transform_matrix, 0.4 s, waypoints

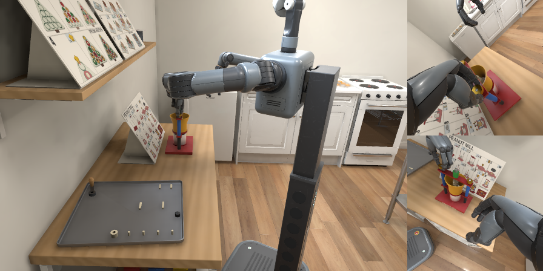R 514 -256 273, -32 13 -94, 83 51 -21, 40, tips 17 18 124, 26 75 125, 6 75 124, -15 75 121. L 560 53 230, 1 1 -100, -36 93 0, 20, tips 17 -25 123, 25 -64 125, 6 -60 124, -13 -40 60. Base. Camera -258 1271 739, 44 -81 -40, -87 -49 3
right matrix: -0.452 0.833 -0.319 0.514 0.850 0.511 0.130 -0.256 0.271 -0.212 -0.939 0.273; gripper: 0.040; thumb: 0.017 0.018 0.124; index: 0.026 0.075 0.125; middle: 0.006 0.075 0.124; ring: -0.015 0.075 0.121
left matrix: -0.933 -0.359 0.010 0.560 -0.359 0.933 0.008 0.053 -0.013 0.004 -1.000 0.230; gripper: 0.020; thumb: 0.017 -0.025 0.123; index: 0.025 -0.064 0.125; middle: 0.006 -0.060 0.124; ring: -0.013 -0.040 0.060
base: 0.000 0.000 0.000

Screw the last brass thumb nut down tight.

right matrix: -0.452 0.833 -0.319 0.514 0.850 0.511 0.130 -0.255 0.271 -0.212 -0.939 0.273; middle: 0.006 0.074 0.124; ring: -0.015 0.076 0.121
left matrix: -0.938 0.346 0.003 0.558 0.346 0.938 0.001 0.054 -0.002 0.002 -1.000 0.230; gripper: 0.005; thumb: 0.018 -0.042 0.119; index: 0.024 -0.053 0.122; middle: 0.006 -0.051 0.120; ring: -0.013 -0.041 0.057
